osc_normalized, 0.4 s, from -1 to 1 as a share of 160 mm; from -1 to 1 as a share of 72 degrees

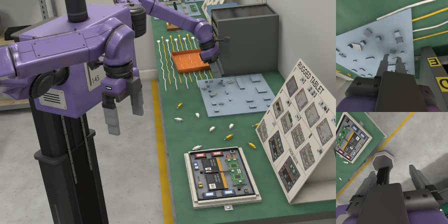R 369 -249 333, 0 0 -100, 0 -100 0, 94. L 200 660 56, 34 3 -94, -10 100 0, 24. Base. Camera 1003 -1065 882, -47 75 -46, 87 49 -8

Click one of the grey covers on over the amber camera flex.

[-0.001, 0.002, 0.001, 0.000, 0.000, 0.000, -1.00, 0.049, 0.007, -0.132, 0.000, 0.000, 0.000, 0.49, 0.000, 0.000, 0.000]
